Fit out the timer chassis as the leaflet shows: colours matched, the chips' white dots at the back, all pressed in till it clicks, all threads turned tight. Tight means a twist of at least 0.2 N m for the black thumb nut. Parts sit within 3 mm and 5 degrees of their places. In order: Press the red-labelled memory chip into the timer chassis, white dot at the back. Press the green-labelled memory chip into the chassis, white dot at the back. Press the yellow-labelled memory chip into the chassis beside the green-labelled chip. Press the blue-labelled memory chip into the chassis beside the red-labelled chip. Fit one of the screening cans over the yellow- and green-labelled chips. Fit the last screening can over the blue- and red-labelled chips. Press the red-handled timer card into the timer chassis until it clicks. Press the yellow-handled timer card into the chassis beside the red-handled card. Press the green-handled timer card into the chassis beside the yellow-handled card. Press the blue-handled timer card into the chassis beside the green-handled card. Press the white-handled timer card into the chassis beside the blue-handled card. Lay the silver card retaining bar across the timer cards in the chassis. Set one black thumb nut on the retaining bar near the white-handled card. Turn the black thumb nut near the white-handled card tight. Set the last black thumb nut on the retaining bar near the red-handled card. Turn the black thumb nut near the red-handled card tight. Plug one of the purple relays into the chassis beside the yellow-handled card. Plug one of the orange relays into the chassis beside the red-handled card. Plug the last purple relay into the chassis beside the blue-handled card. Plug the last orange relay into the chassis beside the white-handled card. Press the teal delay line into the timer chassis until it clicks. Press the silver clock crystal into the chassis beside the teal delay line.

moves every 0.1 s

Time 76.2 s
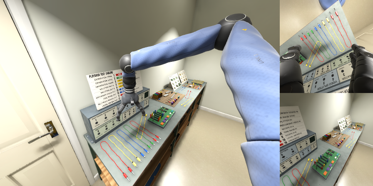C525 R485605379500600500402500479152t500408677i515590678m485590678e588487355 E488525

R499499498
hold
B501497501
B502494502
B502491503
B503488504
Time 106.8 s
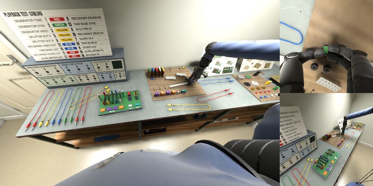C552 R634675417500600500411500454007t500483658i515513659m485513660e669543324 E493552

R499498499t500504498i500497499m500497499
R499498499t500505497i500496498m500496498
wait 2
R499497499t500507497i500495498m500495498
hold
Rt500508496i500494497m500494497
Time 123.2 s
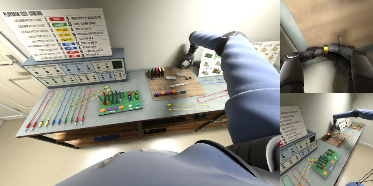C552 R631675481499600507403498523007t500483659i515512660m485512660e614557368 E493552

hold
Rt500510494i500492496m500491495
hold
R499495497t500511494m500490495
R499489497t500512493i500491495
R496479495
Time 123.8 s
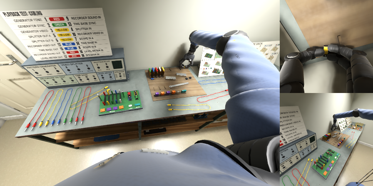C552 R631673480499600507403498523006t500483659i515512660m485512661e615556367 E493552

R491471491
R483467485500499500500t500513492i500490495m500489494
R473469478498499500500
R462474472497498500500t500514491i500489494m500488493e512477492
R453482467496497500500
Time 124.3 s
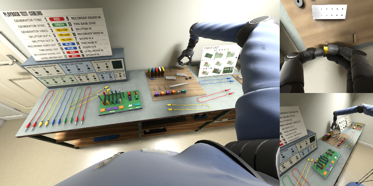C552 R620659473500600506402499521006t500483659i515512661m485512661e626542361 E493552

R448488464496496500500
R447492463495495500500
R447494462496495500500
R446495462497495501500e503496498
R447495462498495501500e502494498
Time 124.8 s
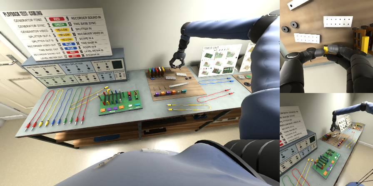C552 R591655452500600501401500512006t500483659i515512660m485512661e633535356 E493552

R446494463499495501500
R446495462499495500500
R445495461499495500500
R445495462499495501500e492498505
R446495462499495501500e490497506
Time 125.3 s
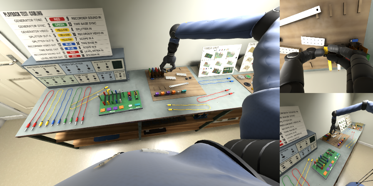C552 R564653433501600501400501503006t500483659i515512660m485512661e633532356 E493552

R447494462499495501500e487498508
R447495462499495501500e485499509
R447495463499495501500e480495511
R446495463499495500500e474485512
R446493463499495500500e471484513
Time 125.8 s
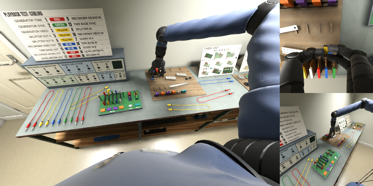C552 R539651416501600501400501495006t500483659i515512660m485512661e624527360 E493552

R446494462499495501500e471492513
R447494462499495501500e472498513
R447495462499495501500e471499513
R447495463500495500500
R449498464500496500500
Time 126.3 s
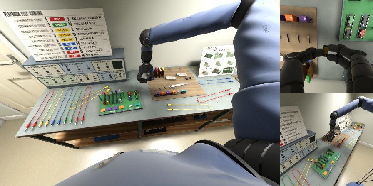C552 R509648395501600501401501485006t500483659i515512660m485512661e608523368 E493552

R451502466499496500500
R458508470499497501500e467508512
R466515475e472510510
R475520481
R484522488
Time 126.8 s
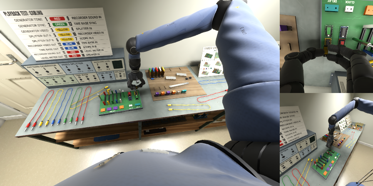C552 R491655382500600500402500482006t500483659i515512660m485512661e592527374 E493552

R492521494500499500500
R496517497
R498511498
R499507498
R499503499
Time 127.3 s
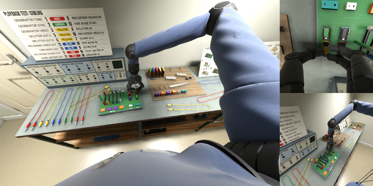C552 R490663381500600500402500481006t500483659i515512660m485512661e588533376 E493552

R499501499
hold
hold
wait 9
R499499501
hold
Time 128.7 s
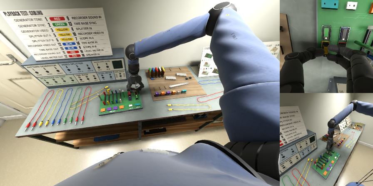C552 R490663382500600500402500481006t500483659i515512660m485512661e588533376 E493552

hold
R500499499
hold
hold
R499501498501500500500
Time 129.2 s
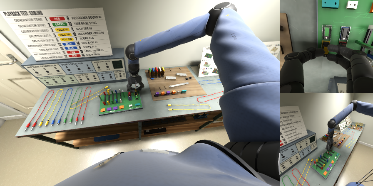C552 R490663382500600500402500481006t500483659i515512660m485512661e589533376 E493552

R500504497502500500500
R500506497502500500500
R500506497502500500500
R500506498
R500506499
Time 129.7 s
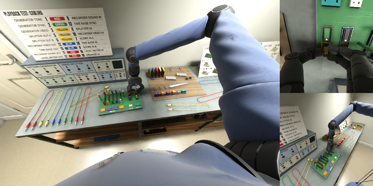C552 R490667381500600503402500481006t500483659i515512660m485512661e589535376 E493552

R499505499
R499505499
R500506499e498504501
R500507499
R500510499
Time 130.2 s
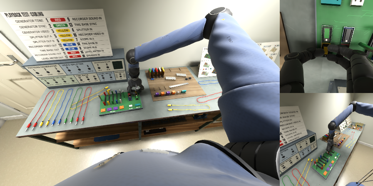C552 R490670382500600503402500481007t500483659i515512660m485512660e588537377 E493552

R500513499i500490495
R500513499i500489494
R500513499
hold
hold
R501507498t500508497i500494498m500494498
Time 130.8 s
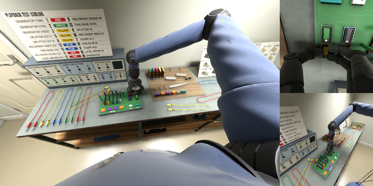C552 R490671382500600503402501481007t500482658i515512659m485512659e587539377 E493552

R501502498t500500501i500499500m500499500
R501501498t500498500i500501500m500501500
R500499498t500497500i500503500m500503500
R500498499t500495500i500505500m500505500
R500496499i500507500m500507500
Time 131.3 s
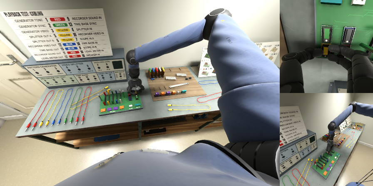C552 R490670381500600503402500481015t500479658i515516659m485515659e588538376 E493552

R500490499t500499501i500505501m500506501
R501485501500499500500t500499501i500505501m500505501
R506482507500495500500t500491500i500512501m500511500
R511481513499489499500t500489500i500512500m500512500e512484495
R514485516499482499500i500509500e511484495
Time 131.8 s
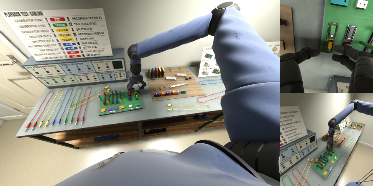C552 R494662385500600502404501471038t500469658i515529660m485529660e591533375 E493552

R514489516499476499500e511487495
R515493516499471499500e512488495
R514495516499468500500e510490495
R514494516500467500500
R515496516500466499500
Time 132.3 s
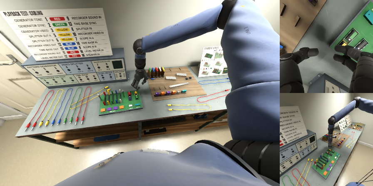C552 R502659394500600501434500425043t500467659i515532660m485532660e596525372 E493552

R515496517500467499500
R515498517499467500500e504492497
R515498516499466500500e506489496
R515497517500466500500
R514498516500467500500
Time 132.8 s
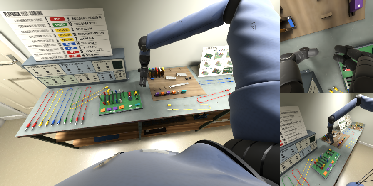C552 R509659402500600499483499401043t500467659i515532660m485532660e599520370 E493552

R514498517501467500500
R515498516501466500500e501491497
R515498516500466500500e506499498
R515498516500467500500e510508499
R515499517500467500500e508506499
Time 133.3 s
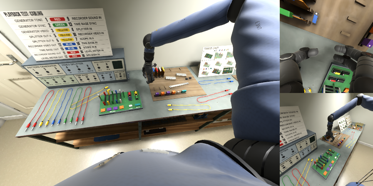C552 R518659412500600499548500412043t500467659i515532660m485532660e602518369 E493552

R515499516501467500500e507507499
R514499516501466500500e509509499
R515500516500467500500e506509500
R515501516500467499500e506513501
R513502515501470500500e505512501
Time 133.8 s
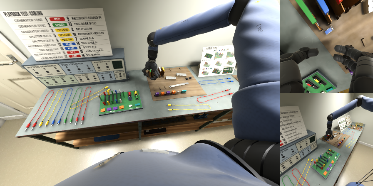C552 R526659421500600499589500454043t500467659i515532660m485532660e606521368 E493552

R512503514501473500500e504506500
R513504514501477500500e503510501
R513507514500482500500e505518502
R512513512500489500500e503520503
R509515510501495500500
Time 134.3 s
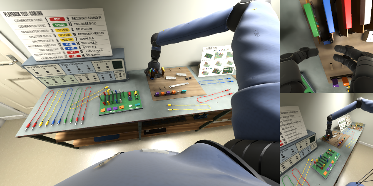C552 R533665429500600499599500485043t500467659i515532660m485532660e608527368 E493552

R504513504
R501508501
R499504499
R499502499
hold
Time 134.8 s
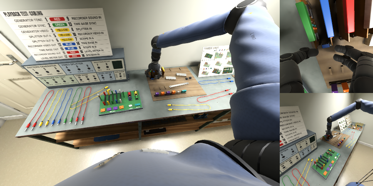C552 R534669430500600500599500486043t500467659i515532660m485532660e608530369 E493552

R499500499
hold
hold
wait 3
R499503498
R499508498
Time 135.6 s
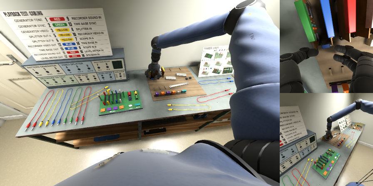C552 R533670430500600500599500486043t500467659i515532660m485532660e608530369 E493552

R500512499
R500511499
R499508499
R499505499
hold
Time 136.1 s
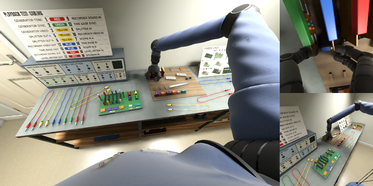C552 R533675430500600500599500486043t500467659i515532660m485532660e608534370 E493552

hold
Rt500501500i500496500m500496500
Rt500502500m500495500
Rt500504500i500495500m500495500
Rt500506500i500496500m500495500
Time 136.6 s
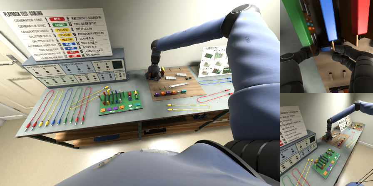C552 R533675430500600500599500486035t500470659i515527660m485527660e608534370 E493552

Ri500496500m500495500
Ri500496500m500495500
Rt500499500i500499500m500495500
Rt500498500i500501500m500495500
Ri500501500m500495500
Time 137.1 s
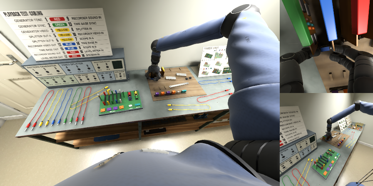C552 R533675430500600500599500485029t500471659i515525660m485519660e608534370 E493552

Rm500495500
Rm500495500
Rm500495500
Rm500495500
Rm500495500
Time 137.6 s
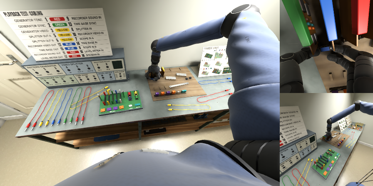C552 R533675430500600500599500486026t500471659i515526660m485513660e608534370 E493552

Rm500495500
Rt500503500m500498500
Rt500506499i500498500
Rt500506500i500497500m500498500
Ri500499500
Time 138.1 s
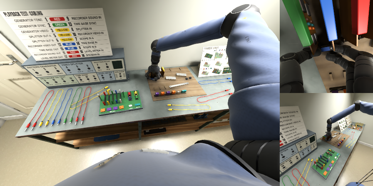C552 R533675430500600500599500486020t500474659i515526661m485508660e608534370 E493552

Rt500503499i500498499
Rt500505498i500496498m500499499
Rm500499499
Rt500506498i500494498m500498499
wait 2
R499494498
R499489497500499499500
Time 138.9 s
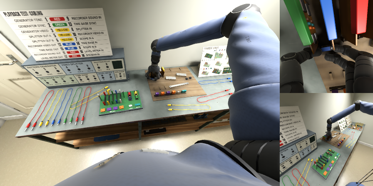C552 R533674429500600500599500486018t500476660i515527661m485505659e608534369 E493552

R498485495500496500500
R496486492500492500500
R496489491500486500500
R495492490499481499500
R495495489499479500500
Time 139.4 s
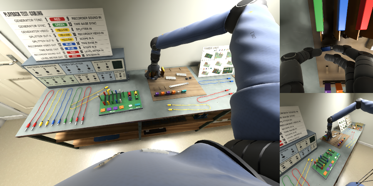C552 R532669426500600500600500505018t500476660i515527661m485505659e608529369 E493552

R495495489500479500500e500500500
R496496490500482500500e506507499
R496497490500485500500e503507500
R496500490500489500500e502504500
R494501490500493500500
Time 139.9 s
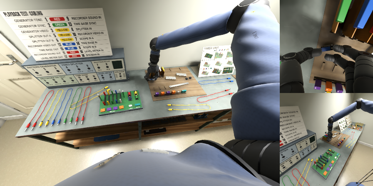C552 R530669421500600500593500536018t500476660i515527661m485505659e609529368 E493552

R496504492
R498505496
R499504498
R499501499
hold
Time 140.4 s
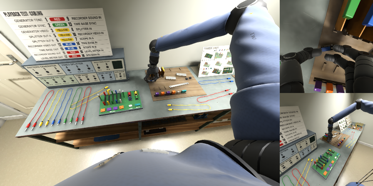C552 R529671419500600500593500537018t500476660i515527661m485505659e609530368 E493552

hold
R499499499
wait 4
R500502498
R500505498500499500500
R500507498
R500506498
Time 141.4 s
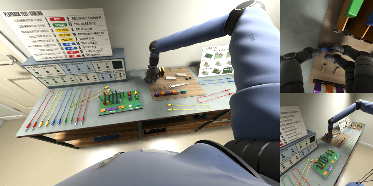C552 R529673419500600500593500537018t500476660i515527661m485505659e609531369 E493552

R500505498
R499503499
hold
Rt500503498i500495498
Rt500501499i500498499
Rt500499500i500501500m500501500
Rt500498500i500502500m500503500
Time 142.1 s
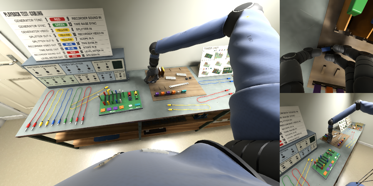C552 R529675419500600500593500537018t500476659i515527661m485505659e609533369 E493552

Rt500496500i500504500m500504500
Rt500495500i500505500m500505500
Rt500489501i500511507m500520501
Rt500494500i500507504m500523501
Ri500502499
